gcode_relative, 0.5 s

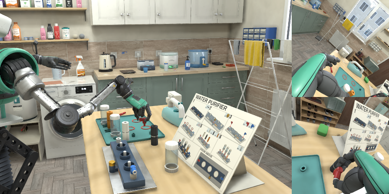R 464 -544 130, 15 2 -99, 22 -98 1, 28, tips 15 26 124, 24 70 125, 6 68 125, -10 43 56, -22 41 51. L 495 95 366, 1 -96 -27, -100 -4 8, 96, tips 15 12 123, 21 -106 124, 4 -106 125, -13 -107 122, -28 -104 102. Base. Camera -580 -1316 570, 79 56 -24, 58 -82 -2

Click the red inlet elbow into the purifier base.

T1 G91 G1 X-49.2 Y18.5 Z-1.9 A0.2 B0.0 C-20.4 S12.8
